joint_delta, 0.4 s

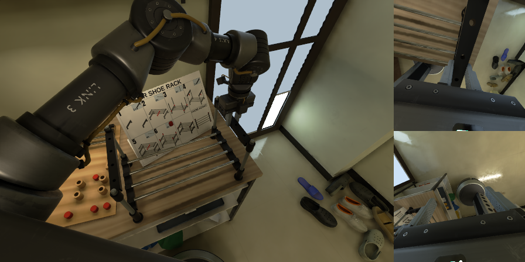R joints 151 59 -133 126 -84 30 -155, 382 -420 394, 0 0 -100, -84 -54 0, 110. L joints 106 -12 -125 60 -63 32 20, 598 -13 231, 0 0 -100, 58 -82 0, 25. Torso joints 843. Head 13 49. Camera 125 17 705, 64 14 -76, 22 -98 0

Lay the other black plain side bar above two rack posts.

L500499500500500500500517
